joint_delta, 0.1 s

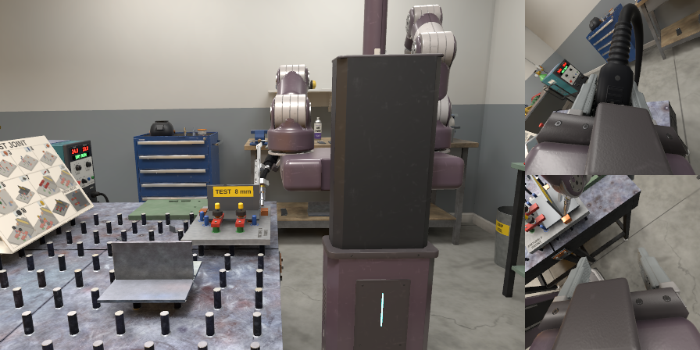R joints 11 -7 47 108 74 45 -135, 416 -101 340, 33 62 -71, 88 -47 0, 80. L joints -7 52 23 91 31 -71 -55, 650 229 275, 92 38 -12, 18 -65 -74, 49. Torso joints 781. Base. Camera -942 260 481, 98 1 -19, 1 -100 -2

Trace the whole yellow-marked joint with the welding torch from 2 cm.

R501499501501501500498500 L516493503506476500505490
